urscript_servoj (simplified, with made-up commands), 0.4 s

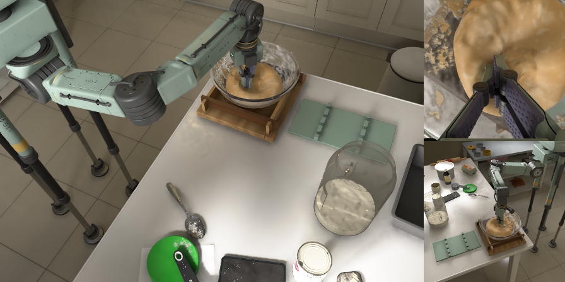R joints -1 103 -87 86 102 -94 124, 631 397 91, 1 0 -100, 60 80 1, 0. Torso joints 587. Base. Camera 1069 -302 912, -39 45 -81, 81 58 -6
servoj([-0.0134, 1.7921, -1.5215, 1.4929, 1.7823, -1.6320, 2.1673])
rq_move(255)
set_torso([0.587])
set_base([0.000, 0.000, 0.0000])

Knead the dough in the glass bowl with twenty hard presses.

servoj([-0.0157, 1.7578, -1.5481, 1.4996, 1.7541, -1.6067, 2.1695])
set_base([0.000, 0.000, 0.0002])
